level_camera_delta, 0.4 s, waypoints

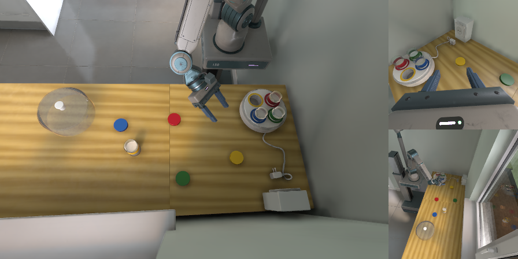R 141 635 303, 64 59 -49, -61 0 -79, 65. Camera 827, 7 94 34, 100 -8 0

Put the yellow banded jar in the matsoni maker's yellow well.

R344500464498544499500
